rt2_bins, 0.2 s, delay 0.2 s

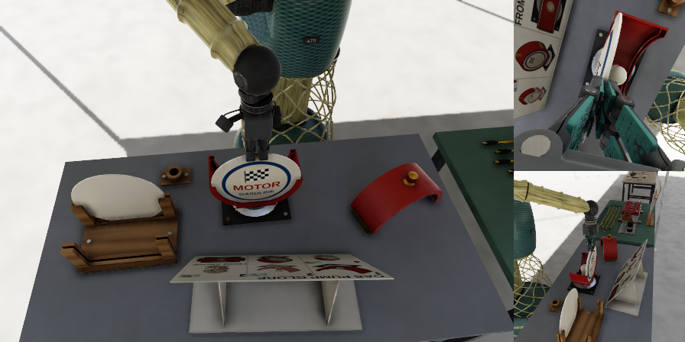R 719 -265 278, 2 0 -100, -100 3 -2, 4. Camera 1211 -341 913, -57 9 -82, 14 99 1

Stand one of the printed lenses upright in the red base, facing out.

0 128 128 127 127 129 128 210
